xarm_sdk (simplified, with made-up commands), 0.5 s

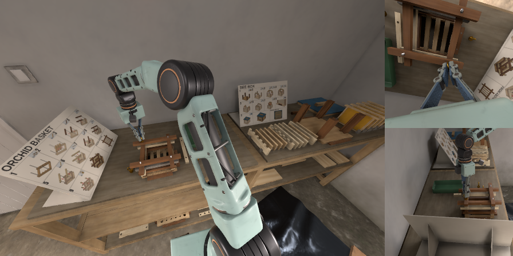R 537 275 167, 0 0 -100, -49 87 0, 5. Base. Camera 3 116 631, 75 -17 -64, -22 -98 0
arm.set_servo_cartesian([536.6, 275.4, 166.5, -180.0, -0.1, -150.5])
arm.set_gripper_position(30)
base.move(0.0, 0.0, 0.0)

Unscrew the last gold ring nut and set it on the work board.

arm.set_servo_cartesian([537.3, 277.5, 167.7, -179.9, 0.3, -83.7])
arm.set_gripper_position(0)
